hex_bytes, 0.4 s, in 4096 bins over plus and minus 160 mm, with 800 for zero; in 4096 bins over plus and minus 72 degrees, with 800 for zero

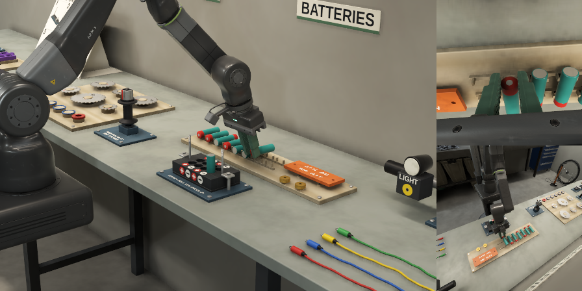R 90 641 1754, 25 95 18, -63 1 77, 20. Camera 693, 0 34 94, 100 -1 0

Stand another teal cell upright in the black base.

90E83B5928C6AC766CEAF
